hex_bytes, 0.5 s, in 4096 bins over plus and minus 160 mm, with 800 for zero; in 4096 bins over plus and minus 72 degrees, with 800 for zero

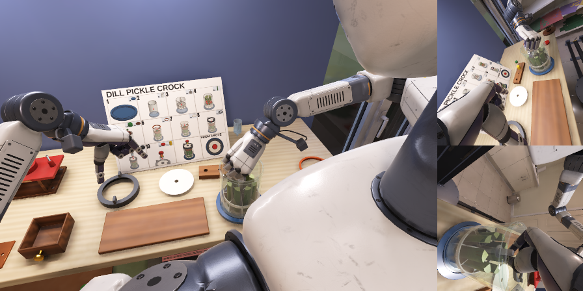R 25 491 470, -47 84 26, -41 5 -91, 0, tips 15 42 124, 17 52 125, 7 45 63, -10 43 56, -22 42 51. L -245 404 423, 0 100 1, -70 0 -71, 71, tips 16 12 123, 15 -105 124, 6 -44 74, -10 -40 66, -21 -39 60. Base. Camera 621, -1 63 78, 100 2 0

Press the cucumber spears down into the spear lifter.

7E77A78107C281B856FFF80080080080080080080080080080080080080080080080080080080080080041D800800800800800800800800800800800800800800800800800800
